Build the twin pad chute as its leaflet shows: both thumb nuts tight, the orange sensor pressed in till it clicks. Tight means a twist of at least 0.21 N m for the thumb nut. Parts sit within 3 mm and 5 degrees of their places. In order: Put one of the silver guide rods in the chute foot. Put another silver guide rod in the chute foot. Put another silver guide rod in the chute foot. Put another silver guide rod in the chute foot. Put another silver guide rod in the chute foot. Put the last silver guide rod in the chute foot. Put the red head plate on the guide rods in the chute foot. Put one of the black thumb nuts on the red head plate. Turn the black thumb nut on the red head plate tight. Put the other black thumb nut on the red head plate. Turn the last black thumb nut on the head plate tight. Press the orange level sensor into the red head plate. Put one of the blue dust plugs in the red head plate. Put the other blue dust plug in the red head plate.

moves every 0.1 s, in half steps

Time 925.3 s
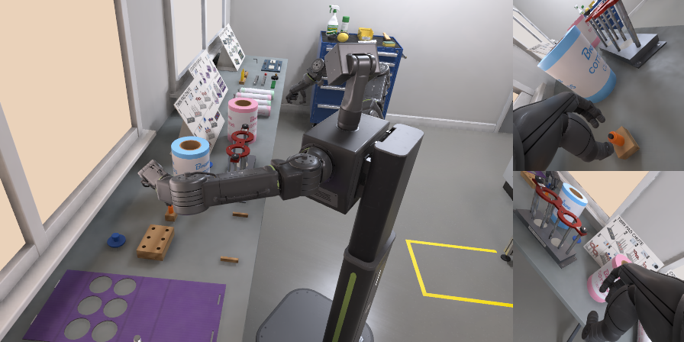C533 R554672664500600500400500494020t514516591i514561591m505536562r491533556l482533550e628619615 L430712520500600500489500401030t512482605i520439606m505439605r492466555l482467550e464642439

L500558500
L502558499500498500500
L501546497
L502526499
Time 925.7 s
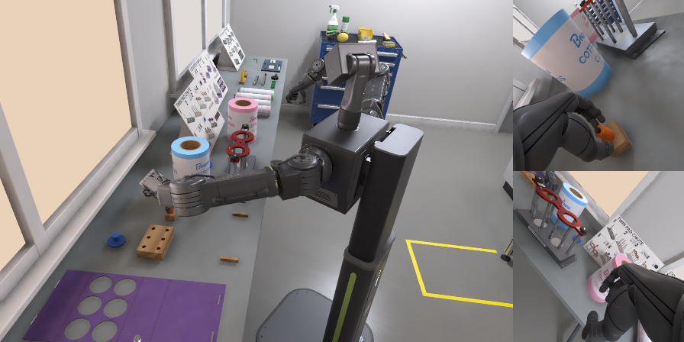C533 R554672664500600500400500494020t514516591i514561591m505536562r491533556l482533550e628619615 L430721520500600500489500401030t512482605i520439606m505439605r492466555l482467550e464646442

hold
hold
Lt500495500i500504500m500503500
Lt500490500i500510500m500509500
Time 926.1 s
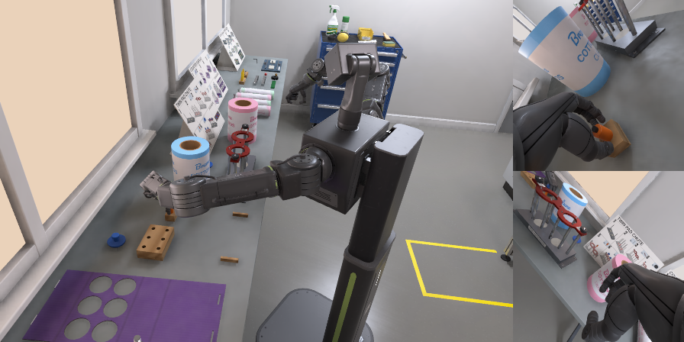C533 R554672664500600500400500494020t514516591i514561591m505536562r491533556l482533550e628619615 L430722521500600500489500401027t512480605i520441606m505441605r492466555l482467550e464647442

Lt500494500i500506500m500505500
Lt501493498i500504499m500503499r500500499
Lt500498500i500504500m500502500r500500501
Lt500496500i500505500m500505500
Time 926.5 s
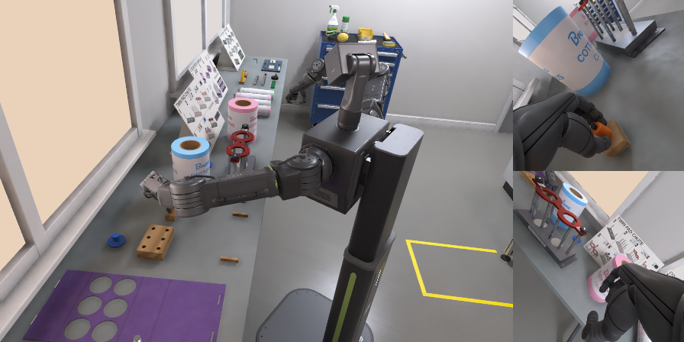C533 R554672664500600500400500494020t514516591i514561591m505536562r491533556l482533550e628619615 L430722521500600500489500401015t512474604i520447606m505446605r492466555l482467550e464647442

Lt500502500i500500499r500500501
Lt501498500i500503499m500500499
Lt501493498i499504499m500501499r500500499
Lt501489497i499506499m500501499r500500497l500500498
